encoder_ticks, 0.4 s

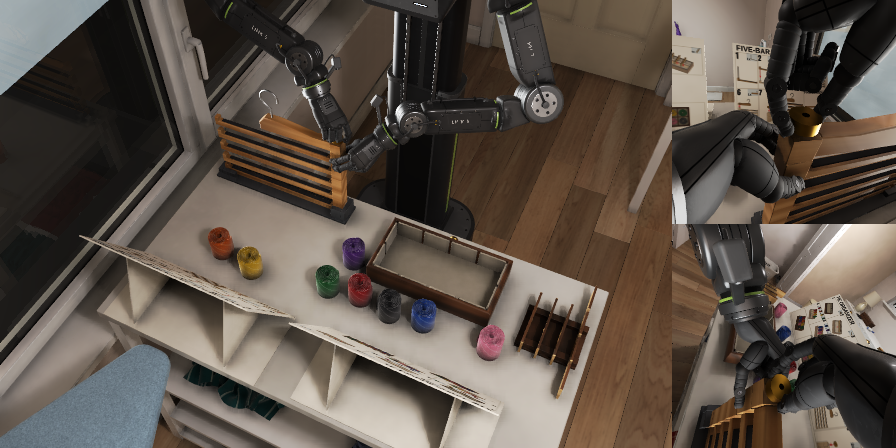R joints 89 38 -115 121 49 -36 43, 415 -19 274, 0 1 -100, 50 87 1, 3, tips -1 29 105, 26 52 105, 5 38 58, -8 35 53, -18 33 48. L joints 15 35 -56 115 12 -36 87, 418 -17 209, 0 -77 -64, -100 0 0, 23, tips 13 -19 105, 20 -54 106, 6 -55 105, -9 -36 47, -18 -35 43. Torso joints 939. Base. Camera 1435 551 1463, -53 -30 -79, -46 89 -4
3065,2478,736,3425,2609,1633,2535,3,-1,29,105,26,52,105,5,38,58,-8,35,53,-18,33,48,2219,2448,1412,3352,2182,1641,3035,23,13,-19,105,20,-54,106,6,-55,105,-9,-36,47,-18,-35,43,939,0,0,2048

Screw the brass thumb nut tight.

3065,2478,736,3425,2609,1633,2535,0,14,40,102,19,40,101,5,38,57,-8,35,53,-18,34,48,2219,2448,1412,3352,2183,1641,3035,8,15,-39,99,19,-45,103,5,-49,103,-9,-36,47,-18,-35,42,939,0,0,2048
